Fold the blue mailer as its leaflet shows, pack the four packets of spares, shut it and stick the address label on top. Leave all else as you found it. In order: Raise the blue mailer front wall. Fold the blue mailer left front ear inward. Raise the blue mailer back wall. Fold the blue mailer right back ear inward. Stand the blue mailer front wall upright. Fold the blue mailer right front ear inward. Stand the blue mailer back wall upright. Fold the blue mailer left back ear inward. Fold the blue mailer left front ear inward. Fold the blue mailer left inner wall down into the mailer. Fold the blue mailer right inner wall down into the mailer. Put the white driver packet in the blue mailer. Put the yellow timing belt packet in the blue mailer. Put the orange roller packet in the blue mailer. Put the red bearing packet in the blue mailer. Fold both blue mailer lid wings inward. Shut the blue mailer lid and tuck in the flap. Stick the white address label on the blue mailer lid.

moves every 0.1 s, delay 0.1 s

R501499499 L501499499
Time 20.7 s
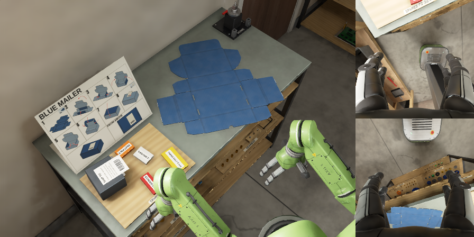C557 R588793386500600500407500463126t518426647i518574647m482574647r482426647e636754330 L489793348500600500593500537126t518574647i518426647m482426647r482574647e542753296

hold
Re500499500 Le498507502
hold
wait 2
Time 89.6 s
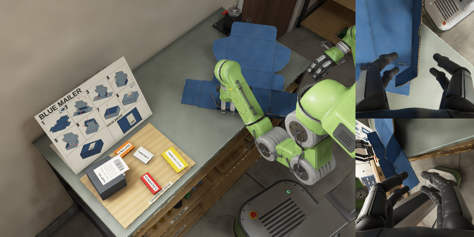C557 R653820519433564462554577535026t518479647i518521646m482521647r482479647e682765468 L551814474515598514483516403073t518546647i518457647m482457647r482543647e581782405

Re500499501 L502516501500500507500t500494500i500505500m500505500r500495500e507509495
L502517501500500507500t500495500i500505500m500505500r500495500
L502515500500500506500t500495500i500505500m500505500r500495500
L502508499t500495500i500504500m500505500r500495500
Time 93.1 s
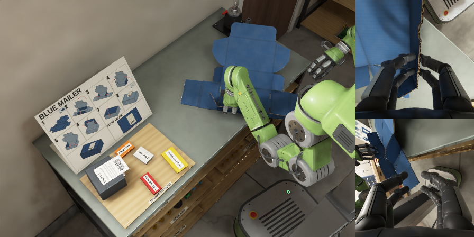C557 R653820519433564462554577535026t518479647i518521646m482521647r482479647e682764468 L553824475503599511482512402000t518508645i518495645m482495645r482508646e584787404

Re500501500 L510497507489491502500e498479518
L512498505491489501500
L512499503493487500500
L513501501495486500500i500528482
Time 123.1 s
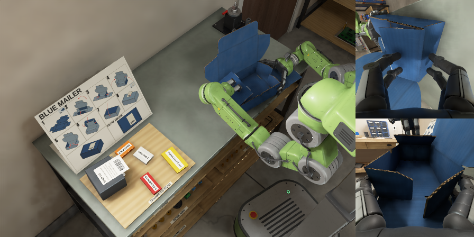C557 R599830521417518447445495584126t518414638i518587637m482585639r482411637e666785486 L553815488541573555437566459057t518536647i518464646m482464647r482536647e581781399

Rt500498499i500501500m500501499r500498499
Rt500498499i500501500m500501499r500498499
Rt500498498m500501499 Li500502501
Rr500499499
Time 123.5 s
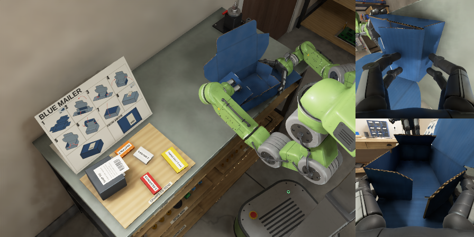C557 R599830520417518447445495583126t518411637i518592635m482588637r482408635e666785486 L553815488541573555437566459057t518536647i518463646m482464647r482536647e581781399

Rt500500499
Ri500496502
Rt500501500
Ri500495502
Rt500501501
Rt500501501
Ri500496502r500501500
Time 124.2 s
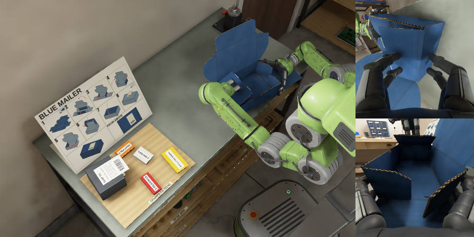C557 R599830520417518447445495583126t518410635i518591635m482588637r482407634e666785486 L553815488541573555437566459057t518536647i518464647m482464647r482536647e581781399

Rt500502501 L501501500499500502500t500499500m500501500r500499500
Ri500496503r500501501 L502504506492500511500
Rt500503502 L503508512486500522500t500497500i500504500m500503500r500497500
L501509515483500528500i500504499m500504499r500496499
Ri500495503 L499509513483499528500t500491498i500514497m500513497r500487497
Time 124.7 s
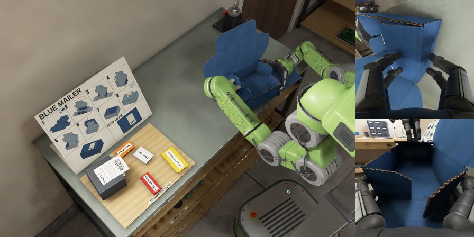C557 R599830520417518447445495583126t518410635i518591635m482588637r482407634e666785486 L553817490530583547428552454055t518535647i518464647m482465647r482535647e582781402

L497508510487499525500t500483496i500525494m500524494r500476494
L496508507492499521500t500489498i500517497m500516497r500484497
Ri500495503 L495508504497499517500t500499500i500504499m500501500r500499500
L495509503500499515500t500504501i500498501m500492503r500503501
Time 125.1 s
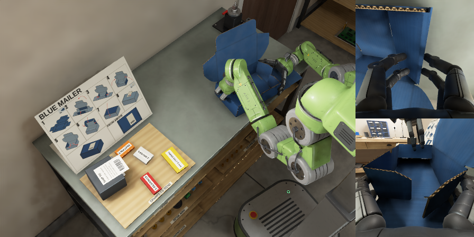C557 R599830521417518447445495584126t518411636i518591635m482588637r482408635e666785486 L551821495497595530417515446030t518523644i518477644m482484643r482521644e583781407

Ri500494504 L496510501504499513500t500505501m500491502r500505501
L496510499507499511500i500499501m500495501r500503501
L496508498508500508500
L497505498506500505500t500495500i500507500m500505500r500496500
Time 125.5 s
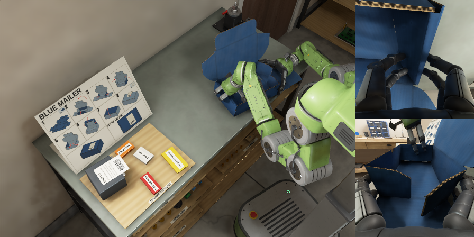C557 R599830521417518447445495584126t519411636i518590636m482588637r482408635e666785486 L549824496480592534416501445038t518527645i518473645m482476645r482524645e587785404

L498503498504500502500
Lr500495500
Lt500496500i500507499m500505500r500495500
Lt500496500i500507499r500495500
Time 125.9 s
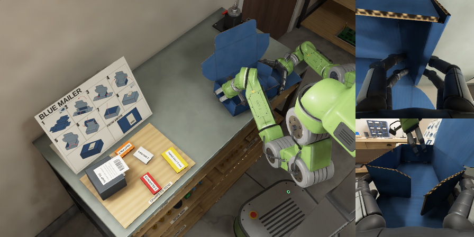C557 R599830520417518447445495583126t519411636i518589636m482588637r482408635e666785486 L548825496476589539416501445030t518523645i518477646m482480645r482521645e588787400

L500499499t500496499i500507498m500504499r500496499
Ri500496502 L500499499t500496499i500509498m500505499r500495499
Lt500495499i500510498m500506498r500493498
Lt500494499i500511497m500506498r500492498
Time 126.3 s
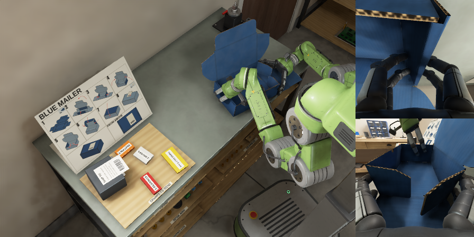C557 R599830520417518447445495583126t519411636i518589637m482588637r482408635e666785486 L548825496476589539416501445025t518519645i518479645m482484645r482518645e588787400

Ri500496501 Lt500494498i500511497m500507498r500491497
Lt500494498i500510497m500507498r500491497
Ri500497501 Lt500493498i500510497m500508498r500490497
Li500511496m500509497r500489496
